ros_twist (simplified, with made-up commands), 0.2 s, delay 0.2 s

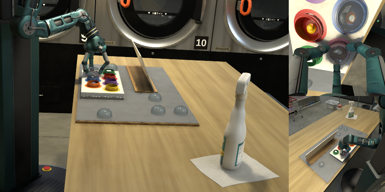R 202 165 61, 1 1 -100, -95 -31 -1, 47, tips 0 -27 151, 29 17 152, -29 17 151. Base. Camera 1205 -1396 560, -41 86 -31, 89 45 8

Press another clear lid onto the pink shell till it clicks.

twist: {linear: {x: 0.005, y: 0.001, z: 0.050}, angular: {x: 0.00, y: 0.00, z: 0.00}}
gripper: {position: 0.032}
thumb: {thumb_x: 0.000, thumb_y: 0.000, thumb_z: 0.000}
index: {index_x: 0.000, index_y: 0.000, index_z: 0.000}
middle: {middle_x: 0.000, middle_y: 0.000, middle_z: 0.000}
cmd_vel: {linear: {x: 0.000, y: 0.000}, angular: {z: 0.00}}
